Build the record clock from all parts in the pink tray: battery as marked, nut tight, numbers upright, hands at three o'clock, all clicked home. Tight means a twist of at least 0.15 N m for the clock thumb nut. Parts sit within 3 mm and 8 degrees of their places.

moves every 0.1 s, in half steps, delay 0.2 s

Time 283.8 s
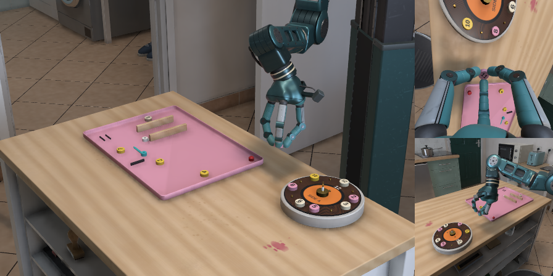C526 R542686622485589456413467463019t500483652i514508652m483510652e567638699

R551498471498414546500
R549498471503414547500
R549500471506414546500
R547500473511414545500
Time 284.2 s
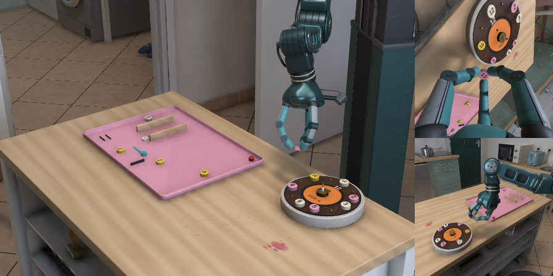C526 R552686616488582445455446429019t500483652i514508652m483510652e569638699

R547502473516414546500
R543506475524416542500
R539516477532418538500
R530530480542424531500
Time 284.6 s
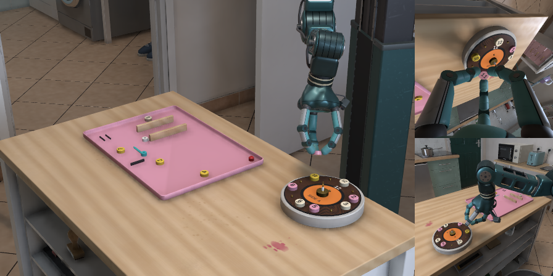C526 R563686610496584447531450419019t500483652i514508652m483510652e572637691

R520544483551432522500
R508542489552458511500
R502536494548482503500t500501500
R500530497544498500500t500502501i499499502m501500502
